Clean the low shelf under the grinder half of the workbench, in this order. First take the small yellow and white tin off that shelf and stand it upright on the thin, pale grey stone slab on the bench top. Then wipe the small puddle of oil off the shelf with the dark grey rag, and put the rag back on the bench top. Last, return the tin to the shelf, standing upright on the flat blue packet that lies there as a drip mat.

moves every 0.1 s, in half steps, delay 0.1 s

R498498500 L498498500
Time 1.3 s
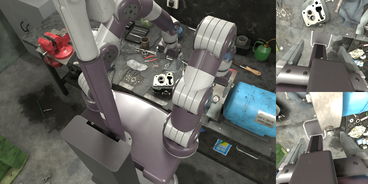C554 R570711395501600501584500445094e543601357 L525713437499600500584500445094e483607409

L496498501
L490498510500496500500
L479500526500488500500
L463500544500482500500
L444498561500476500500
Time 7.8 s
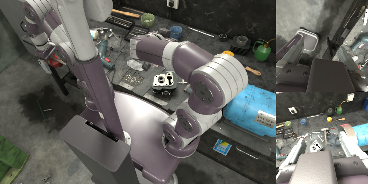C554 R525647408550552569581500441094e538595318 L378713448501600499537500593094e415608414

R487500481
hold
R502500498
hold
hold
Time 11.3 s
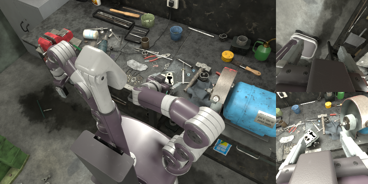C554 R523704406551552569581500441094e538651320 L378770448501600499537500593094e414663414

R502536500e500538500 L502536498e500538500
R502536498e500538500 L500536500e500538500
R502536498e500538500 L502536500e500538500
R502536498e500538500 L502534498e500538500
R502534498e500538500 L502532498e500536498
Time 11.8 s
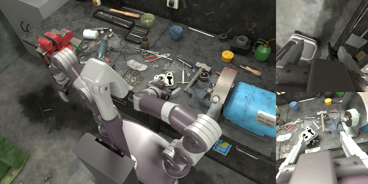C554 R523715406551552569581500441094e538661320 L379781448501600499537500593094e414673414

R502528498e502538498 L502526498e503534496
R502520500e502530498 L502518500e505526497
Re500516500 L502508500e502514498
hold
R502500498
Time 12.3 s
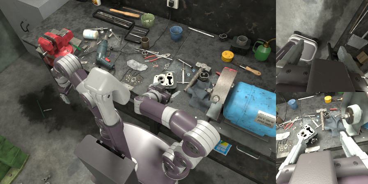C554 R523718406551552569581500441094e539667319 L379785448501600499537500593094e415679414

R502502498 L500500498
hold
hold
R502502500 L502502500
R502508500e500508500 L502506500e500508500
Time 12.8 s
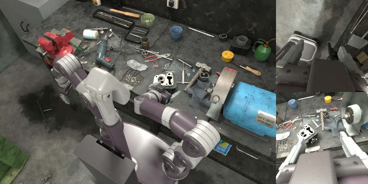C554 R523718406551552569581500441094e539667319 L378785448501600499537500593094e415679414

R502516498e500518500 L502514500e500518500
R502524498e500526500 L502524498e500526500
R502532498e500532500 L502532498e500532500
R502540498e498536502 L502540498e498538502
R502548498e497536504 L500546500e495542503
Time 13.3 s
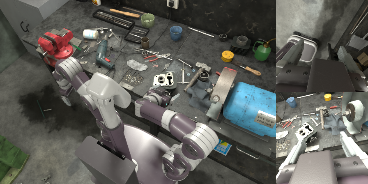C554 R523726406551552569581500441094e539674319 L379793448501600499537500593094e414686414

R502544500e498536502 L500542500e497540504
R502538500e500538500 L502536498e500538500
R502536498e500538500 L502534498e502536498
R502538498e500538500 L502536498e500538500
R502540498e500538502 L502540500e498540502
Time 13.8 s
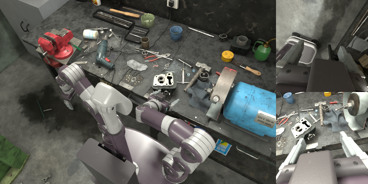C554 R523737406551552569581500441094e538684320 L379804448501600499537500593094e414697414

R502538498e500538500 L502538500e500538502
R502536498e500536500 L502534500e500536500
R502534498e500536500 L502532498e500534498
R502534500e500536500 L500532498e500536498
R502536500e500538500 L500536498e500538500
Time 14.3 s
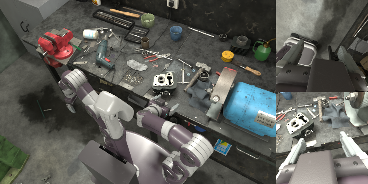C554 R523747406551552569581500441094e538694320 L379814448501600499537500593094e414707414

R502538498e500538500 L502536500e500538500
R502538498e500538500 L502536500e500538500
R502538498e500538502 L502536500e500538500
R500538500e500538502 L500536498e500538500
R500538500e500538502 L500536498e500538500
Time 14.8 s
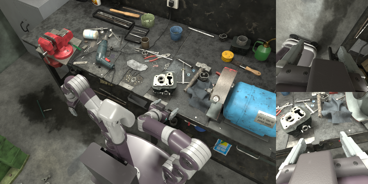C554 R523758406551552569581500441094e538704320 L379824448501600499537500593094e414717414

R502536498e500538500 L502536498e500538500
R502536498e500538500 L502536500e500538500
R502536498e500538500 L502536500e500538500
R502536500e500538500 L500534500e500538500
R502538500e500538500 L500536500e500538500
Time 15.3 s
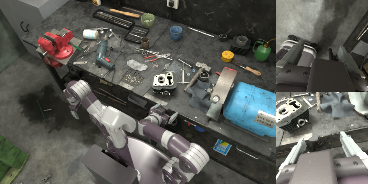C554 R523768406551552569581500441094e538714320 L379834448501600499537500593094e414727414

R502536500e500538500 L502536498e500538500
R502536498e500538500 L502536498e500538500
R502536498e500536500 L502534500e500538500
R500536498e500536502 L500534500e500536500
R500536500e500536502 L500534500e500536500
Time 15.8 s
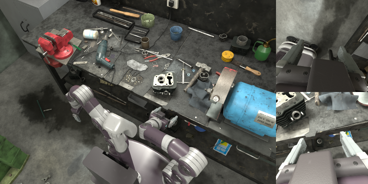C554 R523778406551552569581500441094e538724320 L379844448501600499537500593094e414737414

R502536500e500538500 L500534500e500536500
R502538498e500538500 L502536498e500538500
R502538498e500538500 L502536498e500538500
R502532500e500538500 L502532500e502536498
R502524500e503538496 L502524500e505534497
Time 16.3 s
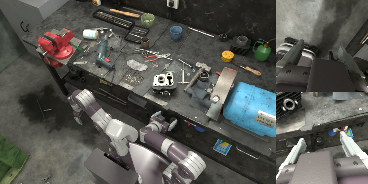C554 R523787406551552569581500441094e538735319 L379854448501600499537500593094e414747414

R502516498e502528498 L500514500e503522496
L500506498e500510498
R500502500
hold
hold
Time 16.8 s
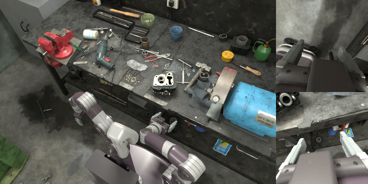C554 R523790406551552569581500441094e539738319 L379856448501600499537500593094e415750413

R502500498
hold
R502504498 L502502500
R502510500e500508502 L502510500e500510500
R502518500e500520500 L500518500e500520500
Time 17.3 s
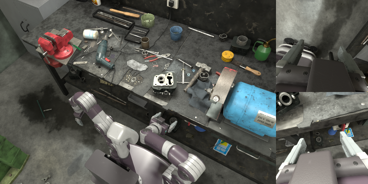C554 R523791406551552569581500441094e539739319 L379857448501600499537500593094e415751414

R502528498e500530500 L500524500e500528498
R502536498e500534500 L502532498e500534500
R500542500e498536502 L502542500e498540502
R500546500e497538504 L500546500e495542503
R502546498e498538502 L500544500e498542502
